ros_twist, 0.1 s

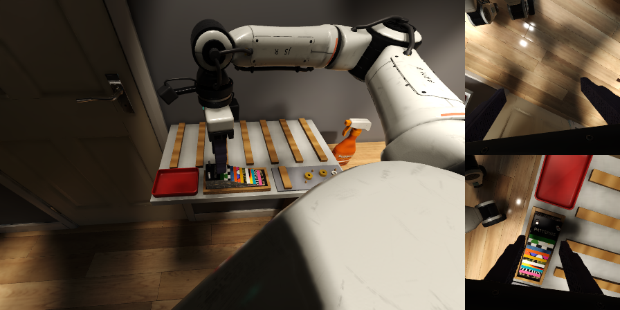R 400 -235 109, 1 0 -100, 88 -47 1, 59. L 406 246 254, 0 0 -100, 0 100 0, 128. Base. Head -40 46. Camera 132 -52 456, 53 -45 -72, -65 -76 0

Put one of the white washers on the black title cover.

right_twist: {linear: {x: -0.175, y: -0.194, z: -0.003}, angular: {x: 0.00, y: 0.04, z: 0.62}}
right_gripper: {position: 0.032}
left_twist: {linear: {x: 0.000, y: 0.000, z: 0.000}, angular: {x: 0.00, y: 0.00, z: 0.00}}
left_gripper: {position: 0.128}
cmd_vel: {linear: {x: 0.000, y: 0.000}, angular: {z: 0.00}}
head: {pan: 0.00, tilt: 0.00}
